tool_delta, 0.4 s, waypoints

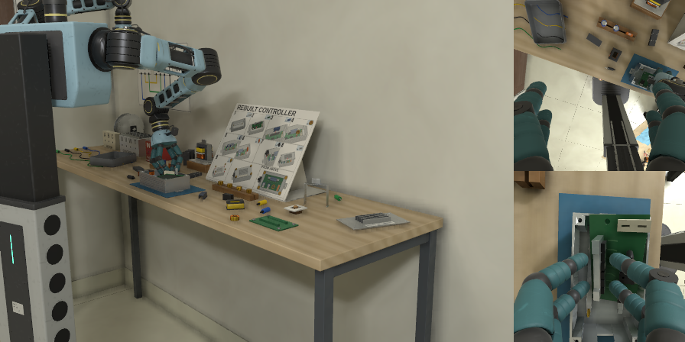R -301 398 1889, 20 94 -29, -74 -5 -67, 23, tips 19 -20 131, 19 19 131, -19 19 131, -19 -19 131. L -477 45 2107, 0 100 0, 86 0 -50, 112, tips 19 66 131, 19 -66 131, -19 -66 131, -19 66 131. Base. Camera 461, 0 21 98, 100 1 0

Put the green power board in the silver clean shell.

R500500509500500500501t500500500i500501500m500501500r500499500 L500500500500500500500 B500500500
